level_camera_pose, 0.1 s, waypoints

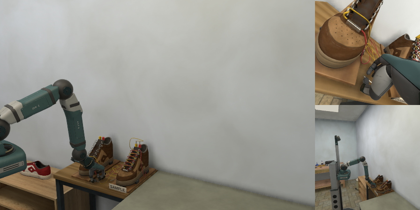R -332 879 1671, 0 100 0, 73 0 69, 4, tips 17 33 106, 18 61 108, 7 43 72. Camera 876, 0 25 97, 100 0 0
R417720668500600500573500569004t500500500i500500500m500500500

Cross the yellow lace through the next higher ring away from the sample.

R420720664500600500575500567005i500501500m500500502
